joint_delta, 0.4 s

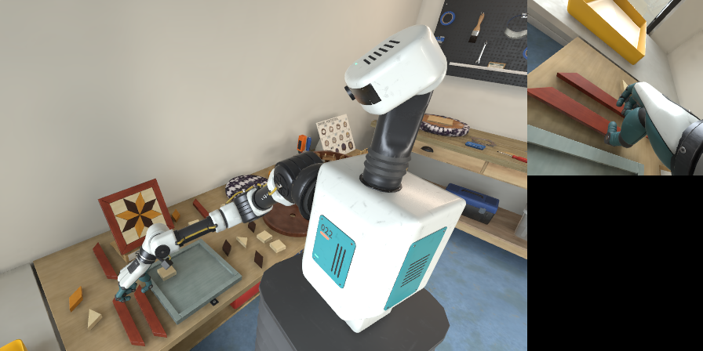R joints -10 46 87 57 -42 -19, 384 -482 53, 0 0 -100, 98 18 0, 20, tips 16 22 106, 17 71 107, 6 44 74, -10 40 66, -22 39 60. Torso joints 448. Base. Camera 381 241 884, -47 -74 -48, -86 50 7

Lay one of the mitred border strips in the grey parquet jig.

R600403447417442472499t500501500i500500501m500500500r500500500l500500500 B500500500
